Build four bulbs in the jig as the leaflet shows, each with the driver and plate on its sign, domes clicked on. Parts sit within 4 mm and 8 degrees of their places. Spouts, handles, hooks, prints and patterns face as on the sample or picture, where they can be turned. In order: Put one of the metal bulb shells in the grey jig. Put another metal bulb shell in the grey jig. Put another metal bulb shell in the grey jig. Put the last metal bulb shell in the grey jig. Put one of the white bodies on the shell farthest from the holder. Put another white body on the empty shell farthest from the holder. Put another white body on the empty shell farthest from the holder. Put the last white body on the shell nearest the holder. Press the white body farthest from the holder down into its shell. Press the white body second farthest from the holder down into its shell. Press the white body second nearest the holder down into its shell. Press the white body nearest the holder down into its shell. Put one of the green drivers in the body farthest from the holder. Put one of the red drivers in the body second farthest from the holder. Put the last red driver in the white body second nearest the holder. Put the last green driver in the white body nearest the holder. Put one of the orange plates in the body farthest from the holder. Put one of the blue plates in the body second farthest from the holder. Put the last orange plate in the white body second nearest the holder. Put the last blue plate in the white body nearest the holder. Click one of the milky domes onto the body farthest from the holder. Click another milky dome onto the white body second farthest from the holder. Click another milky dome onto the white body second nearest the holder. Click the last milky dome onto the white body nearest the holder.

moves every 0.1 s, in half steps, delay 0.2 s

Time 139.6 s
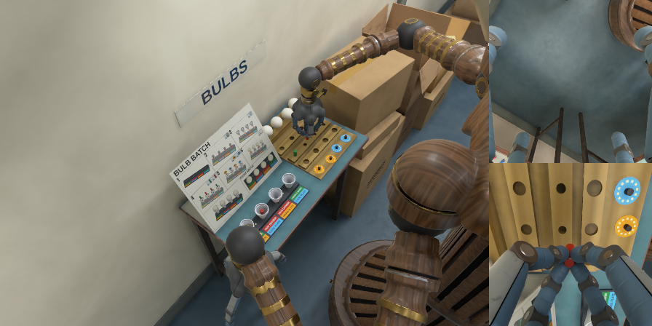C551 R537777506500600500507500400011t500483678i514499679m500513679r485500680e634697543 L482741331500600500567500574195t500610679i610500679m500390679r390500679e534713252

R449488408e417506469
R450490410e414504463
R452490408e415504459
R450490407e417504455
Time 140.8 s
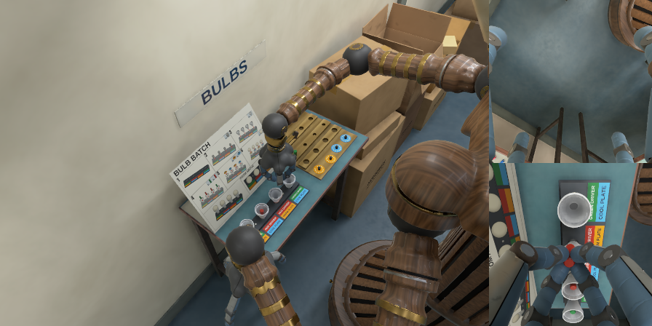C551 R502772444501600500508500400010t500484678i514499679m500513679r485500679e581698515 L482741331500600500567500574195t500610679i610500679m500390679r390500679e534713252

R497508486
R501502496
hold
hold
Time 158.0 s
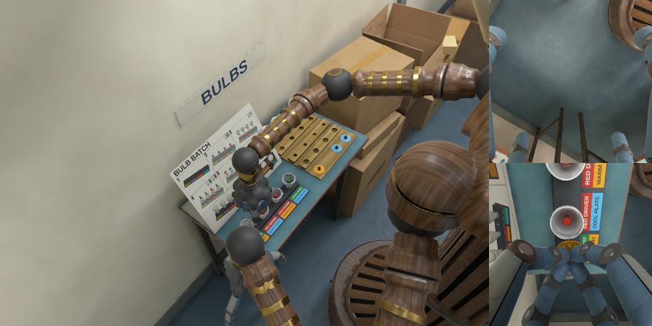C551 R478774412501600500508500400007t500485676i514498678m500511677r488498679e558697483 L482741331500600500567500574195t500610679i610500679m500390679r390500679e534713252

R477510481
R490508493
hold
hold
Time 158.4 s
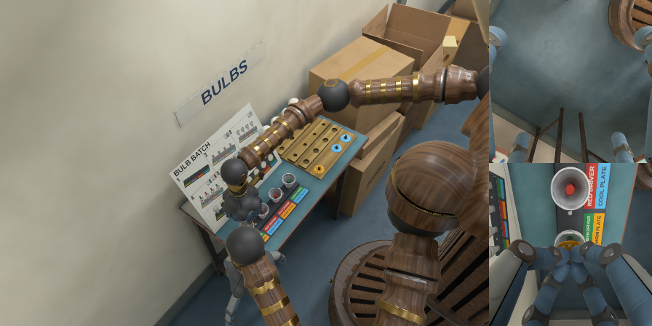C551 R470776406501600500508500400007t500485676i514498678m500511677r488498679e553697470 L482741331500600500567500574195t500610679i610500679m500390679r390500679e534713252

hold
R503498500
R503504500
R504514498m501484490r517504489
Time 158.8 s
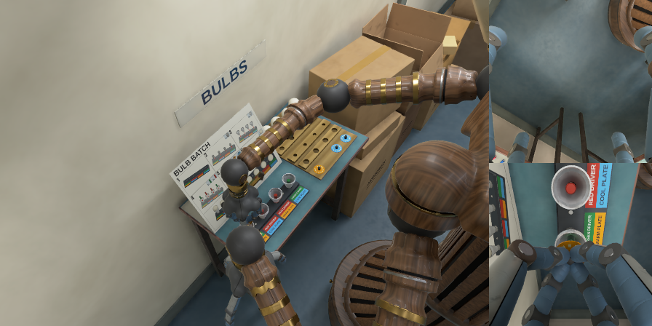C551 R470776406500600500508500400007t500485676i514498678m500511677r488498679e553697470 L482741331500600500567500574195t500610679i610500679m500390679r390500679e534713252

R504522498e497504489
R503524500
R503520500
R503520500
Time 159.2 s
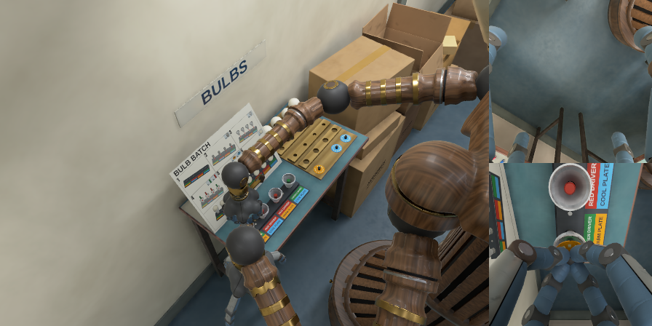C551 R470780405500600500508500400007t500485676i514498678m500511677r488498678e553698469 L482741331500600500567500574195t500610679i610500679m500390679r390500679e534713252

R503520500
R501522499
R503526500
R503530500
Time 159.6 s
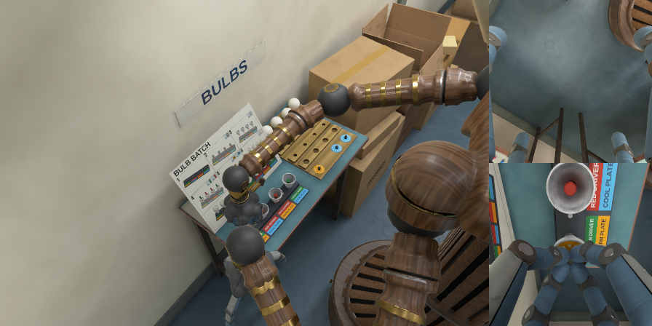C551 R470785405500600500508500400007t500485676i514498678m500511677r489498678e553700468 L482741331500600500567500574195t500610679i610500679m500390679r390500679e534713252

R504534501t500506496i483502490m500486491r517502490
R504538501
R504540501
R504542501
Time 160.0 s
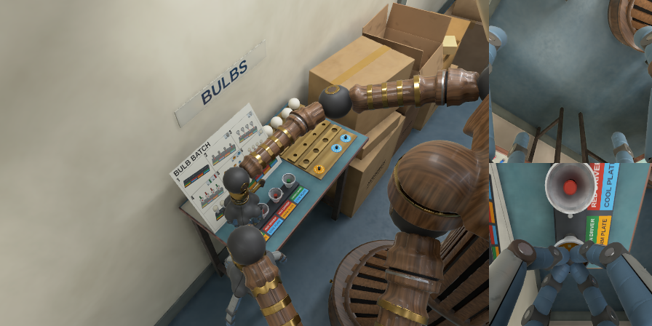C551 R470786405499600500507500400006t500485676i514498677m500511676r489498677e553701467 L483741331500600500567500574195t500610679i610500679m500390679r390500679e534713252

R506534503
R506522503
R507510501
R507502501
R504498501
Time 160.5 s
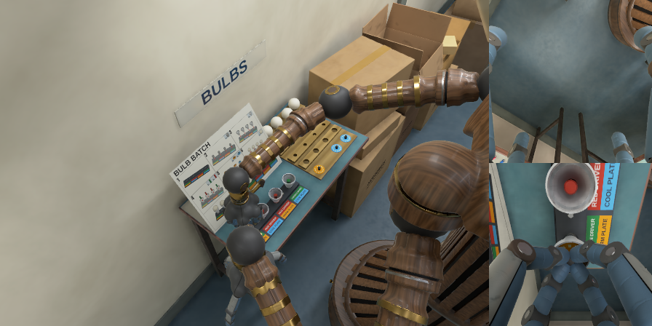C551 R470786405500600500508500400006t500485675i514497677m500511676r489498677e553702467 L482741331500600500567500574195t500610679i610500679m500390679r390500679e534714252

R504498501
R506498500
hold
hold
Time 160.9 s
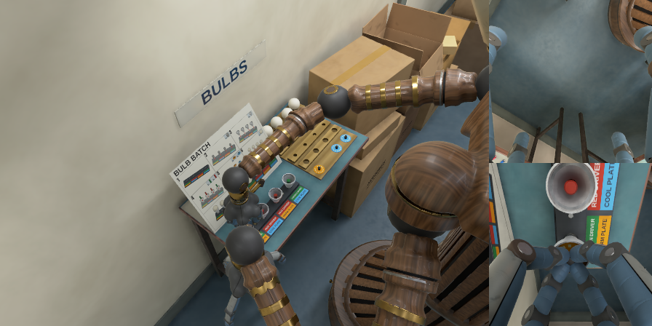C551 R470786405500600500508500400007t500485676i514498678m500511676r489498678e553702468 L482741331500600500567500574195t500610679i610500679m500390679r390500679e534714252

hold
Rt500505498i487502493m500489494r513502493
R503496500t500502499i495501498m500496498r504501498
Rt500499500i501500500m500501500r499500500
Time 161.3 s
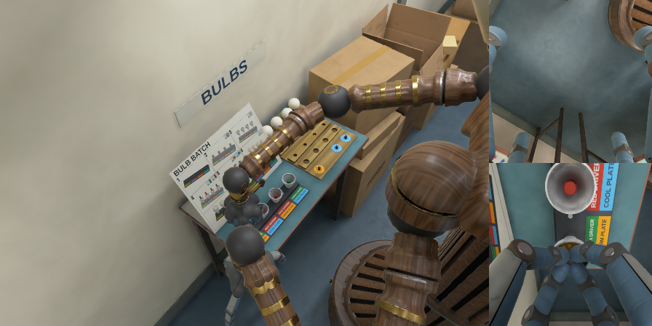C551 R470786405500600500508500400007t500485676i514497678m500511677r489498678e553702468 L482741331500600500567500574195t500610679i610500679m500390679r390500679e534713252

Ri501500500r499500500
Rt500498499i502500499m500501499r499500499
Ri502500499m500502499r498500499
R503492500t500498500
R503488500t500499500i501500500
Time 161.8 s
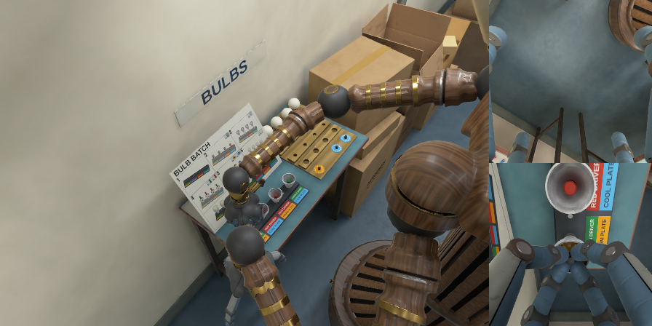C551 R470785405500600500508500400011t500483676i517497678m500513677r487498678e553702468 L482741331500600500567500574195t500610679i610500679m500390679r390500679e534713252

R504484501t500499502i503501501m500505502r494501501e494484497
R503484500t500499502i503502501m500506502r494502501e496486496
Rt500498503i503502501r494502501
R503496500m500504501
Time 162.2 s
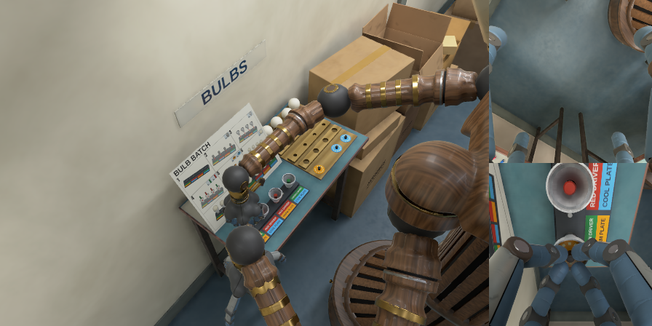C551 R470784405500600500508500400015t500481676i518498678m500515677r484498678e553700468 L482741331500600500567500574195t500610679i610500679m500390679r390500679e534713252

Rt500498501
hold
R504498501t500497500i503500500m500503500r497500500
R510492507t500492500i508500500m500508500r492500500
R519486515
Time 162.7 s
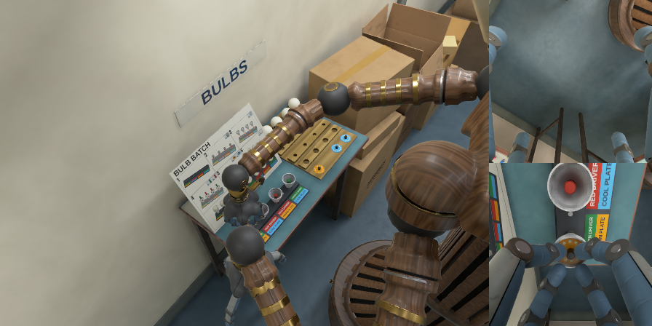C551 R470782405500600500508500400023t500479679i521500679m500521678r478500679e553699468 L482741331500600500567500574195t500610679i610500679m500390679r390500679e534713252

R528486529
R541490541
R554492553e529506566
R564494563e538504577
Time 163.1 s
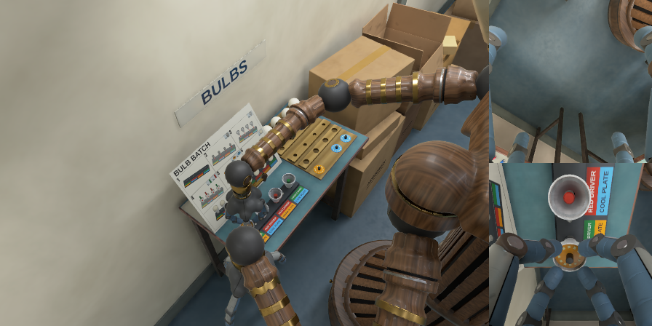C551 R473780408500600500508500400038t500471679i528500679m500528678r471500679e555699474 L482741331500600500567500574195t500610679i610500679m500390679r390500679e534713252

R572496570e546508582
R576500574e552510582
R577502575e558510579
R577502575e562510574
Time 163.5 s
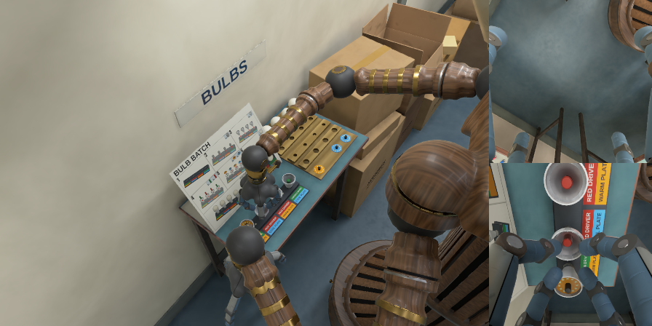C551 R486779422499600500508500400039t500471679i529500679m500529679r471500679e564701492 L482741331500600500567500574195t500610679i610500679m500390679r390500679e534713252

R577504575e565508572
R577504575e567506569
R577502575e573506566
R577502575e577504561
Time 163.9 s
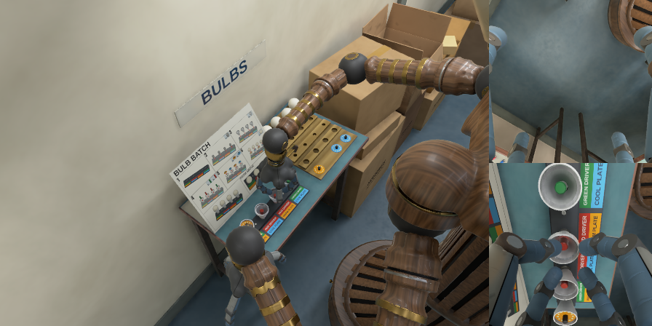C551 R503780438499600500508500400039t500471679i529500679m500529679r471500679e579703511 L482741331500600500567500574195t500610679i610500679m500390679r390500679e534714252

R579504577e580502558
R576502577e582500555
R576502577e585498550
R576502577e588494547
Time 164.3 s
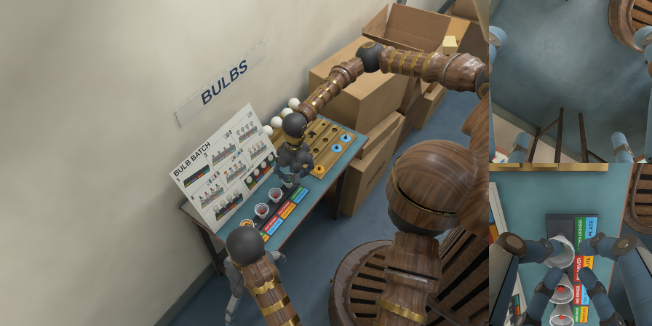C551 R520781455499600500508500400039t500471679i529500679m500529679r471500679e597704526 L482741331500600500567500574195t500610679i610500679m500390679r390500679e534714252

R577504575e591490544
R577504575
R577502575
R577502575
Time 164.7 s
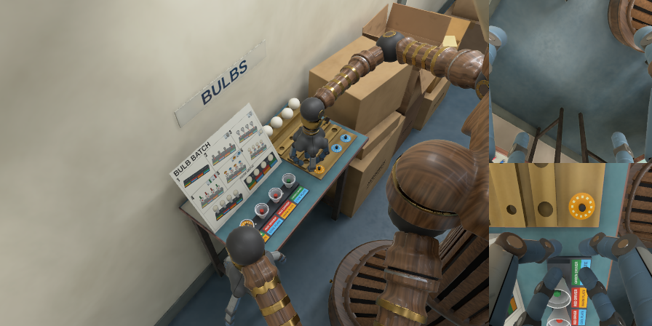C551 R536781472499600500508500400039t500471679i529500679m500529679r471500679e618703537 L482741331500600500567500574195t500610679i610500679m500390679r390500679e534714252

R576502574
R575502575e595480518
R576504577e595478513
R576506574e598482507
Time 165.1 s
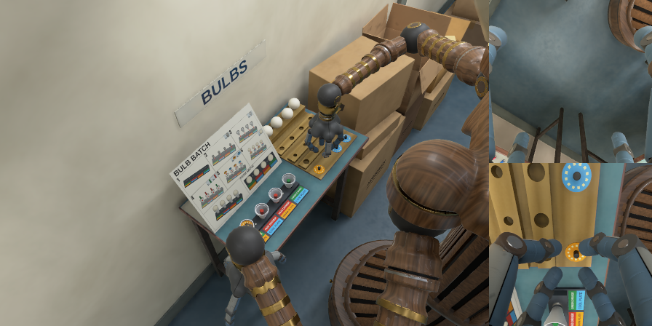C551 R553782489499600500508500400039t500471679i529500679m500529679r471500679e642701544 L482741331500600500567500574195t500610679i610500679m500390679r390500679e534714252

R574510573e595484501
R570514569e588486497
R560518559e572492493
R548522548e554496493
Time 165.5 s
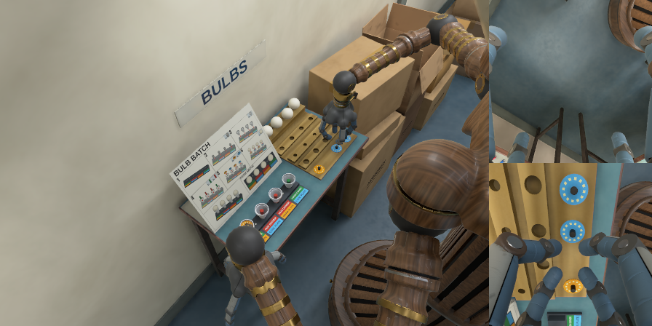C551 R569784505500600500508500400039t500471679i529500679m500529679r471500679e664697545 L482741331500600500567500574195t500610679i610500679m500390679r390500679e534714252

R532526530
R519526518
R509514508
hold
